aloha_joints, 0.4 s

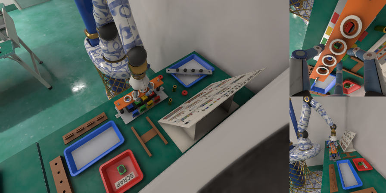R joints 0 16 -5 127 1 37 -6, 405 -33 102, -2 -1 -100, 100 0 -2, 57, tips 0 -46 147, 25 21 144, -24 21 145. Torso joints 519. Base. Camera 746 -204 678, -46 26 -85, 57 82 -5
[0.001, 0.286, -0.093, 2.220, 0.019, 0.653, -0.109, 0.40, 0.000, -0.046, 0.147, 0.025, 0.021, 0.144, -0.024, 0.021, 0.145, 0.519, 0.000, 0.000, 0.000]

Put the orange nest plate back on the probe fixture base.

[0.001, 0.291, -0.092, 2.224, 0.020, 0.645, -0.109, 0.30, 0.000, -0.025, 0.142, 0.017, 0.010, 0.141, -0.017, 0.009, 0.141, 0.519, 0.000, 0.000, 0.000]
